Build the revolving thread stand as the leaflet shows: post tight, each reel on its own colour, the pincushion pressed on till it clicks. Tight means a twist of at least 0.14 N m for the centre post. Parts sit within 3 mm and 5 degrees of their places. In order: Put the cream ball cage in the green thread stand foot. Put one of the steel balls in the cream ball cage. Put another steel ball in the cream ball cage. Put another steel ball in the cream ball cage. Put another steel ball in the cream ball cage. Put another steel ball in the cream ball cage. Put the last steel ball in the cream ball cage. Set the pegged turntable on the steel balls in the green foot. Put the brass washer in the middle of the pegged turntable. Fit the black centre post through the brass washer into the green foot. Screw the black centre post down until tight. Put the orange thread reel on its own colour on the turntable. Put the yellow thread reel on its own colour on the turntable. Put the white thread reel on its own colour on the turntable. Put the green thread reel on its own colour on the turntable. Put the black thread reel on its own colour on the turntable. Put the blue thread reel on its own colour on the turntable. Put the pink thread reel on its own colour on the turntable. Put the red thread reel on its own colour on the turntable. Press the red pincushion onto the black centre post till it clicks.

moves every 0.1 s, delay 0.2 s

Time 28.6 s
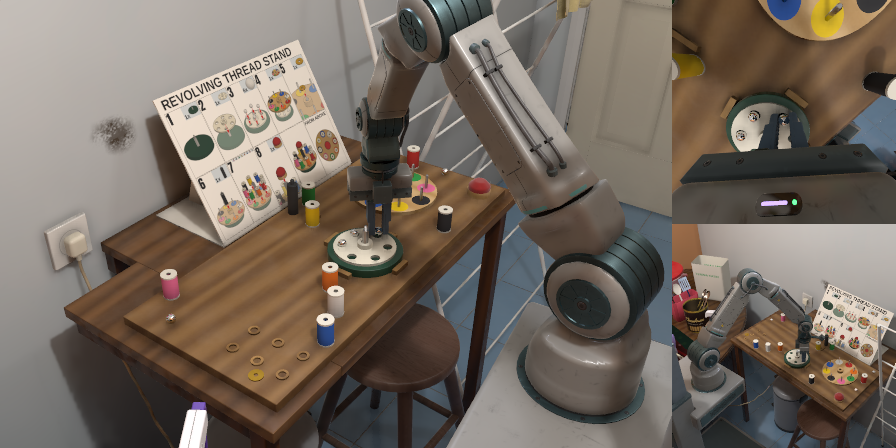C533 R519688536500600500599500510014e534567476

R500500500
hold
R500500500
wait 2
R500500500500500500510
hold
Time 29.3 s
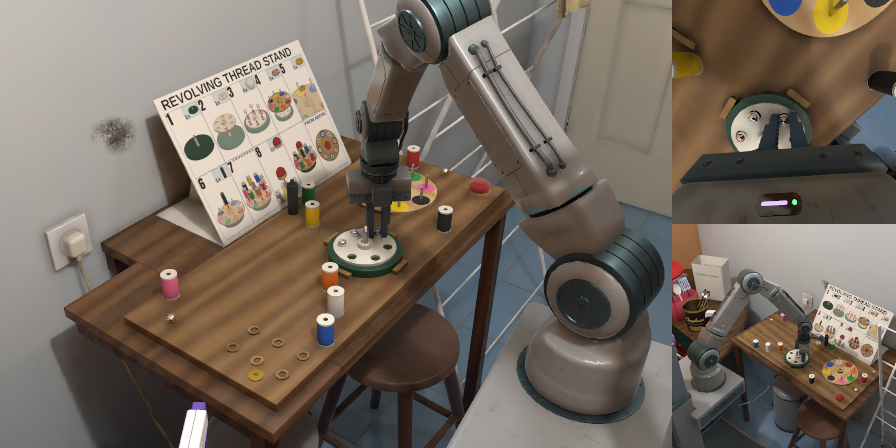C533 R519689536500600500599500510014e534568476

hold
hold
R501496502
R503489506
R510483515501500500506
R518483528501499500500
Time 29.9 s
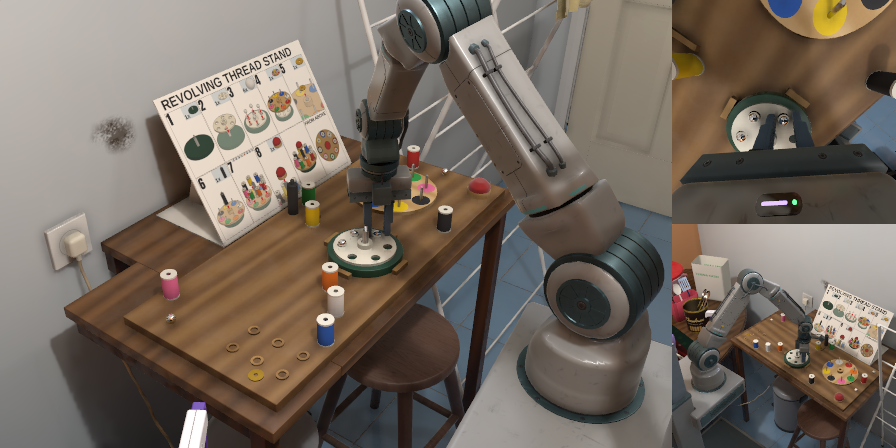C533 R519688536500600500599500510024e534568476

R523486539501497500500
R526491544502497500500e510510521
R527494545503496501500e511512523
R527497546504495501500
R528498547504495501500
